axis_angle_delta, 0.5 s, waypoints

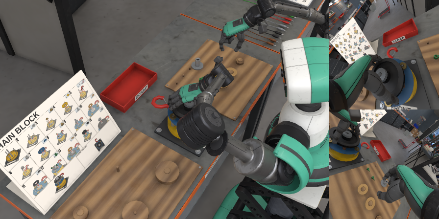R 421 -224 1089, 1 0 -100, 86 50 1, 23, tips 15 20 124, 16 73 126, 6 43 75, -10 40 66, -21 39 60. L 432 63 1010, 0 -1 -100, -92 -40 1, 96, tips 21 21 119, 21 -115 119, 3 -113 121, -13 -110 120, -28 -108 100. Base. Camera 23 837 2048, 35 -53 -77, -83 -56 0

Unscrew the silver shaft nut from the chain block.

right position: 0.2 0.1 0.0; rotation: 0.59 0.80 0.12 0.1; gripper: 2.3; thumb: 0.0 0.0 0.1; index: 0.0 0.0 0.0; middle: 0.0 0.1 -0.1; ring: 0.0 0.0 0.1; little: 0.0 0.0 0.0
left position: 0.4 0.4 0.0; rotation: 0.01 -0.01 1.00 46.7; thumb: -0.6 -3.4 0.6; index: -0.3 1.9 0.5; middle: 0.1 0.9 0.1; ring: 0.2 0.6 0.2; little: 0.0 -0.1 0.0
base: 0.0 0.0 0.0
